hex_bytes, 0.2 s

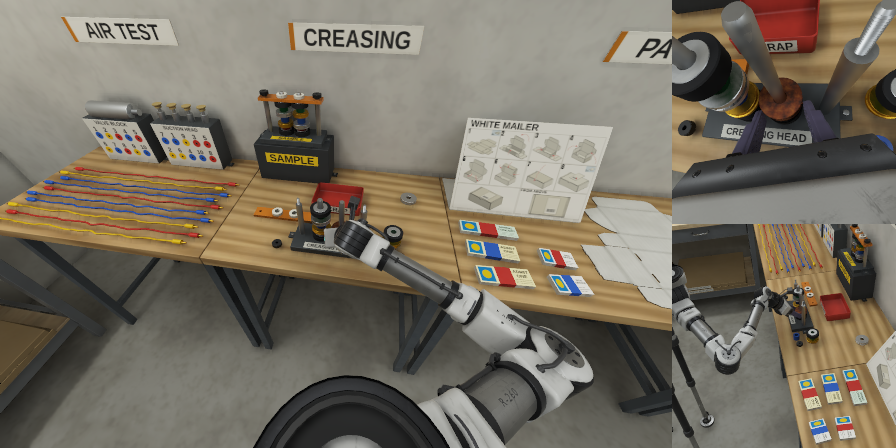R 19 550 506, -8 71 70, 99 1 10, 53. Base. Head 8 45. Camera 1457, 0 71 71, 100 0 0

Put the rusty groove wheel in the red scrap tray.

8098117F88C77F1738900800800800800800
